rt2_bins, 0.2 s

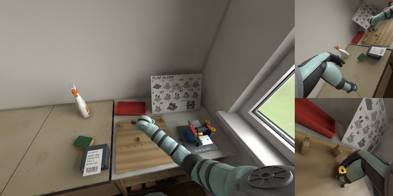R 517 -236 732, 0 0 -100, 56 -83 0, 20, tips 12 22 105, 18 54 106, 4 55 106. L 358 380 1119, 0 0 -100, -87 50 0, 64, tips 13 -1 104, 17 -78 106, 3 -77 105. Base. Head -22 36. Camera 128 -31 1399, 69 -30 -66, -37 -93 4

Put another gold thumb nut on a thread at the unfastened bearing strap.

0 128 128 135 128 128 128 241 129 129 127 128 127 128 128 128 128 128 128 128 128 128 128 53 128 128 128 128 128 128 128 128 128 128 128 128 128 128
